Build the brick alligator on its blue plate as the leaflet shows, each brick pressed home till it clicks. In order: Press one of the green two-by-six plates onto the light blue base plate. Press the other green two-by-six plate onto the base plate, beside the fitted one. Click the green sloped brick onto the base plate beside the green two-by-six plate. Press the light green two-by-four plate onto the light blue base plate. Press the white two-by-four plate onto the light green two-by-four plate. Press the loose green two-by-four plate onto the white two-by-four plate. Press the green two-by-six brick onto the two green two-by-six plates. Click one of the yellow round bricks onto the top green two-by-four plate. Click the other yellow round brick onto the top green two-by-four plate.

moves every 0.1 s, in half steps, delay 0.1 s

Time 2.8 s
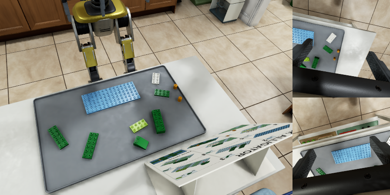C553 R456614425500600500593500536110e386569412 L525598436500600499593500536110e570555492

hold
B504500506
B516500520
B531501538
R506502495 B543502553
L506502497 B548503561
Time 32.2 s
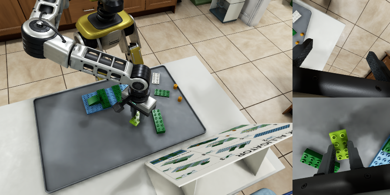C553 R505668353500600500415501552025e438594367 L571598450500600500581500559110e590564516

R490492541500418502500
R490492541502418500500
R490494539502418500500
R490496539500418500500e486492499
R490496539500416500500e492490501
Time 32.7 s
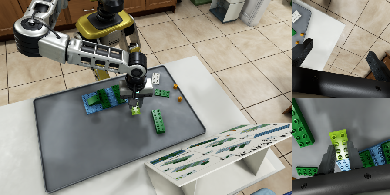C553 R503666364500600500402500478025e433593367 L571598450500600500581500559110e590564516

R490498541502416500500
R488500539502418502500
R490496539500418500500
R490500539500418500500
R490502539500418500500
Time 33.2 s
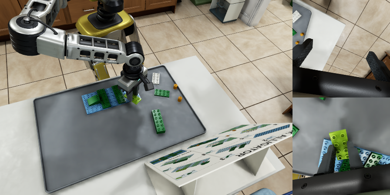C553 R500665375500600500445500416025e431592367 L571598450500600500581500559110e590564516

R490502539500418500500e498492500
R490504539500418500500
R492506537502422500500
R493510533502434500500
R494510525500448500500
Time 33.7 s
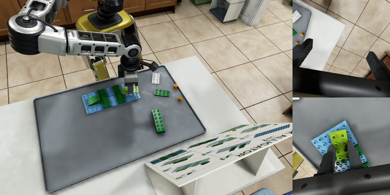C553 R497666385500600500516500401025e430591367 L571598450500600500581500559110e590564517

R496510517500466500500
R497510510500480500500
R498508504
R500504500500498500500
R500500500
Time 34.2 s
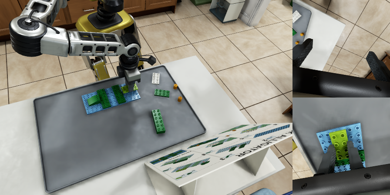C553 R497668388500600500538500408025e431592367 L571598450500600500581500559110e590564517

hold
R500500500500500500500
R500504500
R500508500
R500510500
R500510500
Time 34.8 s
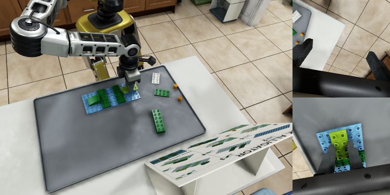C553 R497669388500600500538500408025e431593367 L571598450500600500581500559110e590564517

R500510500
R500510500
R500510500
hold
R500504500
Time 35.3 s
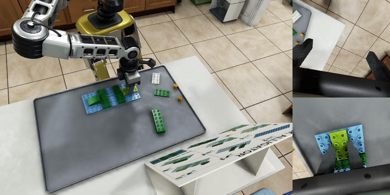C553 R497672388500600500538500408025e431594367 L571598450500600500581500559110e590564517

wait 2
R500508500
R500514500
R500520500
R500526500
R500528500
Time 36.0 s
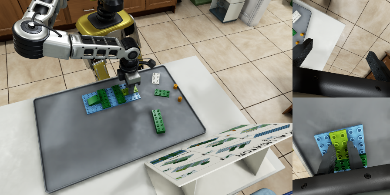C553 R497673388500600500538500408025e432595367 L571598450500600500581500559110e590564517

R500526500
hold
hold
R500512500
R500502500500500500510
R500500500500500500507
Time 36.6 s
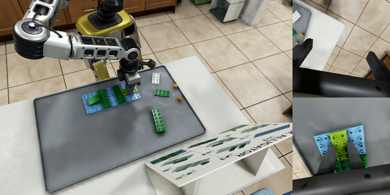C553 R497673388500600500538500408025e432595367 L571598450500600500581500559110e590564517

hold
R500498500
R500496500
R500486500
R504476504500496500500
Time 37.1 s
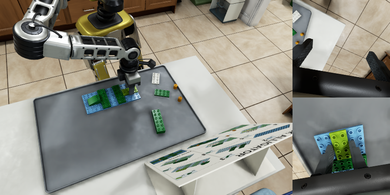C553 R497672388500600500538500408032e432595367 L571598450500600500581500559110e590564517

R521472514500476500500e526478501
R543474528500454500500
R560482540500436500500
R569490547500426500500
R569500547500422500500
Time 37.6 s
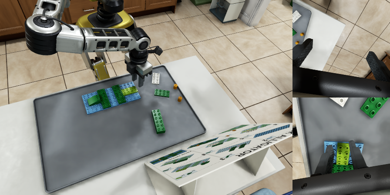C553 R507666395500600500569500428032e441591367 L571598450500600500581500559110e590564516

R567504546500426500500
R562508542500434500500
R554512535500442500500
R539518526500456500500
R526524520500470500500
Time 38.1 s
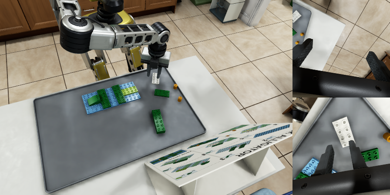C553 R523668406500600500598500481032e461593372 L571598450500600500581500559110e590564516

R513524509500484498500
R504518502
R500510500
R500504500
hold
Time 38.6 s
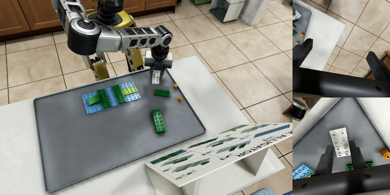C553 R525673408500600500600500491032e465596374 L571598450500600500581500559110e590564516

hold
R500504502
R500510504500502500500
R500510504
R500504502500500500468
hold
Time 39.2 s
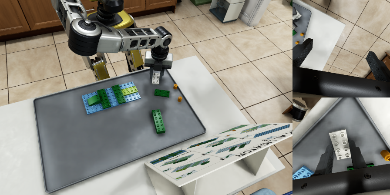C553 R525674408500600500600500490032e465597375 L571598450500600500581500559110e590564516

hold
hold
R500498500
R500486500500502500500
R496472496500506500500
R474466480500528500500
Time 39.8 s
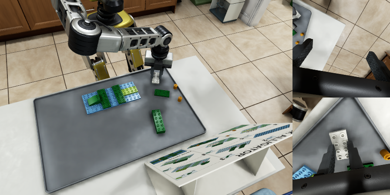C553 R525672408500600500599500490025e465597375 L571598450500600500581500559110e590564516

R450468465502552502500e443472475 Le500500502
R433476454502570500500
R427484449500580500500
R424492447500582502500
R429498449500578502500
